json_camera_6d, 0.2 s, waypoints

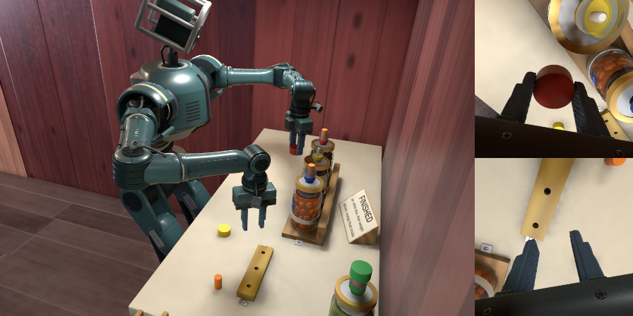R 44 186 1022, -1 88 47, -97 11 -22, 37. L 203 -34 1261, -2 89 46, 33 44 -83, 42. Base. Camera 791, 2 -88 -47
{"right": {"position": [0.044, 0.186, 1.022], "rotation": [0.244, 0.458, -0.855, -0.970, 0.106, -0.220], "gripper": 0.037}, "left": {"position": [0.203, -0.034, 1.261], "rotation": [0.943, -0.138, 0.301, 0.331, 0.441, -0.834], "gripper": 0.042}, "base": [0.000, 0.000, 0.000]}

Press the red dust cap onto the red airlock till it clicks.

{"right": {"position": [-0.017, 0.258, 0.992], "rotation": [0.236, 0.456, -0.858, -0.972, 0.102, -0.213], "gripper": 0.037}, "left": {"position": [0.264, -0.101, 1.305], "rotation": [0.943, -0.136, 0.304, 0.332, 0.448, -0.830], "gripper": 0.033}, "base": [0.000, 0.000, 0.000]}
